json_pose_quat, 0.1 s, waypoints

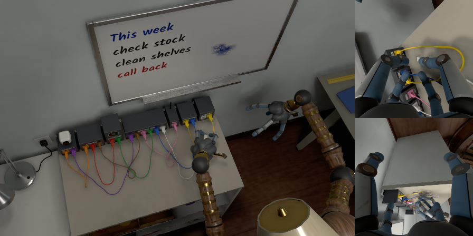R 743 -405 94, 9 49 -86, -59 73 36, 195, tips 0 -110 179, 109 0 179, 0 109 179, -109 0 179. L 754 -85 63, 68 -40 -61, -73 -39 -56, 42, tips 0 31 179, 31 0 178, 0 -31 179, -31 0 179. Base. Camera 67 357 1755, 44 -17 -88, -29 -96 4
{"right": {"position": [0.743, -0.405, 0.094], "rotation": [0.121, -0.289, 0.921, 0.231], "gripper": 0.195, "thumb": [0.000, -0.110, 0.179], "index": [0.109, 0.000, 0.179], "middle": [0.000, 0.109, 0.179], "ring": [-0.109, 0.000, 0.179]}, "left": {"position": [0.754, -0.085, 0.063], "rotation": [0.056, -0.711, 0.549, -0.437], "gripper": 0.042, "thumb": [0.000, 0.031, 0.179], "index": [0.031, 0.000, 0.178], "middle": [0.000, -0.031, 0.179], "ring": [-0.031, 0.000, 0.179]}, "base": [0.000, 0.000, 0.000]}

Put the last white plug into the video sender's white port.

{"right": {"position": [0.744, -0.404, 0.094], "rotation": [0.121, -0.286, 0.923, 0.228]}, "left": {"position": [0.778, -0.100, 0.035], "rotation": [0.042, -0.693, 0.573, -0.437], "index": [0.030, 0.000, 0.178], "middle": [0.000, -0.030, 0.179]}}
